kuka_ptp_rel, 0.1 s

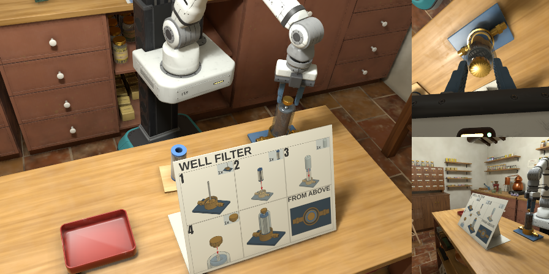R joints -8 21 91 -1 68 48, 591 72 184, 0 -1 -100, 63 77 -1, 41. Torso joints 383. Camera 1261 -674 956, -59 40 -70, 51 86 6

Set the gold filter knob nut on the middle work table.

PTP_REL {A1 -0.02, A2 0.17, A3 -0.17, A4 -0.08, A5 0.17, A6 12.09}
